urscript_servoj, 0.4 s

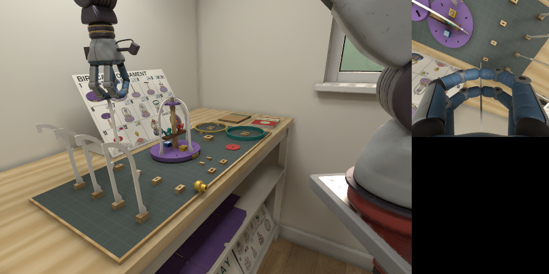R joints 29 38 76 -1 69 -108, 857 -312 1008, -3 1 -100, 18 98 0, 0, tips 18 -7 130, 18 6 130, -18 8 131, -18 -7 131. Torso joints 378. Base. Camera 641 311 1105, -4 -94 -33, -100 5 -2
servoj([0.5009, 0.6552, 1.3181, -0.0129, 1.2008, -1.8887])
rq_move(255)
set_thumb([0.018, -0.007, 0.130])
set_index([0.018, 0.006, 0.130])
set_middle([-0.018, 0.008, 0.131])
set_ring([-0.018, -0.007, 0.131])
set_torso([0.378])
set_base([0.000, 0.000, 0.0000])

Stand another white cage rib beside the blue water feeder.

servoj([0.5730, 0.6792, 1.2740, 0.0161, 1.2095, -1.1252])
set_thumb([0.018, -0.005, 0.129])
set_index([0.018, 0.003, 0.129])
set_middle([-0.018, 0.003, 0.128])
set_ring([-0.018, -0.003, 0.129])
